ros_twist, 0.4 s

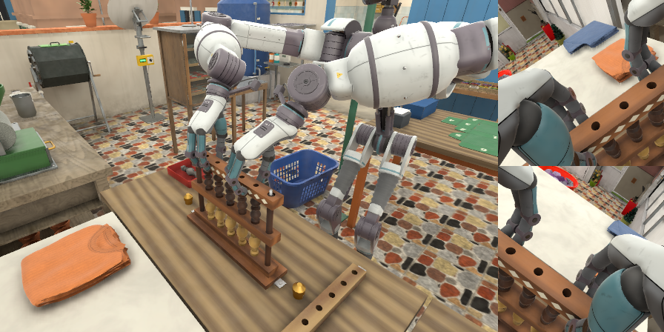R 794 -156 249, 0 8 -100, 100 7 0, 36, tips 22 30 153, 34 89 155, 9 84 154. L 809 2 250, -2 -10 -99, -96 27 -1, 35, tips 22 -32 153, 34 -90 155, 10 -86 154. Base. Camera 1247 396 623, -65 -59 -49, -67 74 0

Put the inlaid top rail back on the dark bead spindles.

right_twist: {linear: {x: 0.000, y: -0.005, z: 0.092}, angular: {x: -0.02, y: -0.01, z: 0.05}}
right_gripper: {position: 0.049}
right_thumb: {thumb_x: -0.001, thumb_y: -0.013, thumb_z: 0.000}
right_index: {index_x: 0.000, index_y: 0.008, index_z: 0.000}
right_middle: {middle_x: 0.000, middle_y: 0.019, middle_z: 0.001}
left_twist: {linear: {x: 0.000, y: 0.001, z: 0.066}, angular: {x: 0.00, y: 0.00, z: 0.01}}
left_gripper: {position: 0.050}
left_thumb: {thumb_x: -0.003, thumb_y: 0.016, thumb_z: 0.003}
left_index: {index_x: -0.001, index_y: -0.010, index_z: 0.001}
left_middle: {middle_x: 0.000, middle_y: -0.017, middle_z: 0.003}
cmd_vel: {linear: {x: 0.000, y: 0.000}, angular: {z: 0.000}}
